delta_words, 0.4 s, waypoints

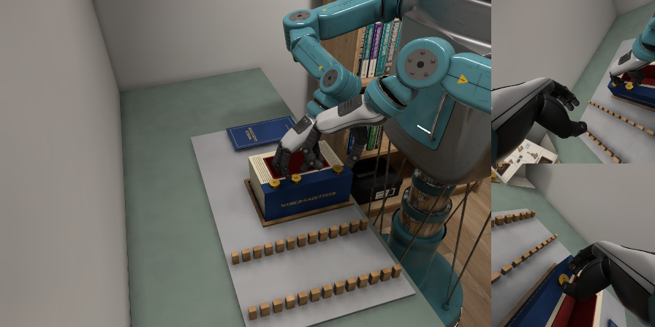R 88 602 696, 0 100 0, -94 -1 -35, 26, tips 15 29 123, 23 70 125, 6 70 125. L 132 437 527, 0 100 0, 99 0 -16, 35, tips 16 -22 124, 24 -72 126, 7 -72 125. Base. Camera 748, -3 64 77, 100 5 0

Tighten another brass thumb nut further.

R right 17 up 1 away 5 ccw 24 open 9t499493501i500501500m500502501 L right 0 open 1t500500500i500500500m500500500
